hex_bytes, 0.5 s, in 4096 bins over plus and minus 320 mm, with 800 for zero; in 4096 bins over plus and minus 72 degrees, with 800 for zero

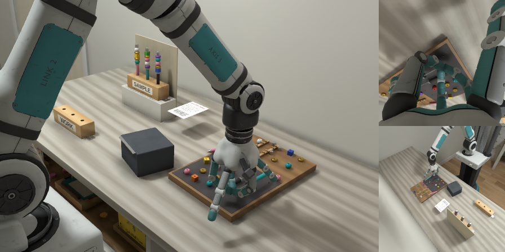R 122 572 774, 0 100 0, -69 0 73, 0, tips 0 -7 133, 109 -35 132, 6 5 134, -6 6 135, -109 -35 132. Base. Camera 622, 2 46 89, 100 -3 0

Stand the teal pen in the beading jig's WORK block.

8037FB7AF800800800FFF8008137F17D680F81C7F07F67F68097F27F182A80E81C800800800
